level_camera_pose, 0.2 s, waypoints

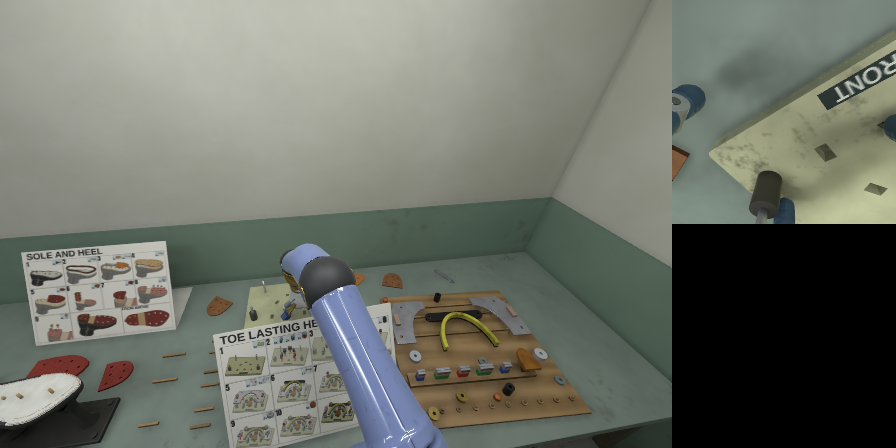R -90 768 580, 12 99 2, -53 5 84, 124, tips 0 -67 147, 50 57 143, -58 34 146. Base. Camera 807, 0 56 83, 100 0 0
R477692395512599502447505584124t500500500i500500500m500500500 B500500500

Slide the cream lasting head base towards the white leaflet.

R479693385519598494437517576119i518450500m500499501 B498500502
